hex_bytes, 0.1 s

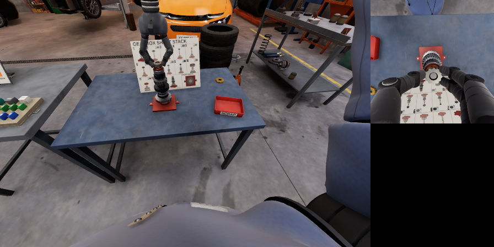R -129 264 591, -4 100 -1, -100 -4 -2, 29, tips 0 -26 176, 15 25 177, -15 27 178. Base. Camera 525, 0 77 63, 100 0 0

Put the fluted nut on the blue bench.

7F48098007FE80459CE79800800800800800800800800800800800800
